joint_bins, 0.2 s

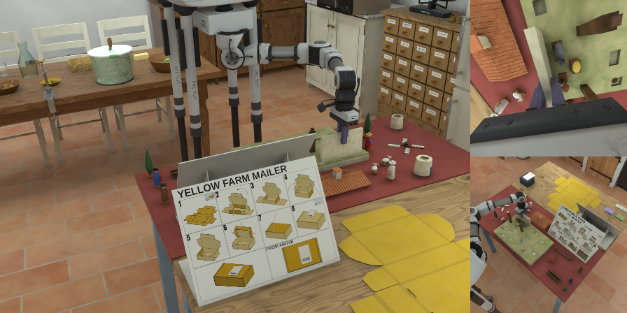R joints -62 91 90 86 89 90 68, 784 184 100, 0 -1 -100, -100 3 0, 12. Torso joints 637. Base. Camera 2059 -751 847, -82 33 -46, 40 92 -5

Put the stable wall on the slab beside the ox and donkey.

128 128 128 128 128 128 128 50 128 128 128 128
